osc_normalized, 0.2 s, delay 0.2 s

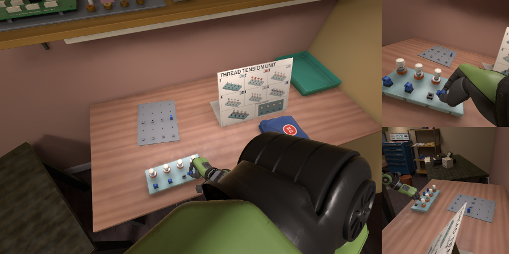R 293 -211 63, 21 30 -93, 89 -45 6, 0, tips 17 38 124, 17 56 125, 6 45 62, -10 43 55. Base. Head -40 57. Camera 103 -45 836, 41 -35 -84, -64 -77 0

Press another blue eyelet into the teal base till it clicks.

[0.011, 0.013, -0.013, 0.000, 0.000, 0.000, 1.00, 0.000, 0.000, 0.000, 0.000, 0.000, 0.000, 0.000, 0.000, 0.000, 0.000, 0.000, 0.000, 0.000, 0.000, 0.000, 0.000, 0.000]
